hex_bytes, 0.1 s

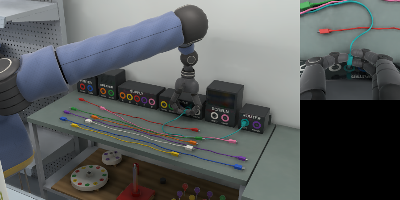R 146 787 1529, -5 100 -6, -87 -2 50, 5, tips 0 -15 158, 15 11 159, -15 14 160. Base. Camera 824, -1 42 91, 100 2 0

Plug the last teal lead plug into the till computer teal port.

7F67F87FE800800800FFF800800800800800800800800800800800800
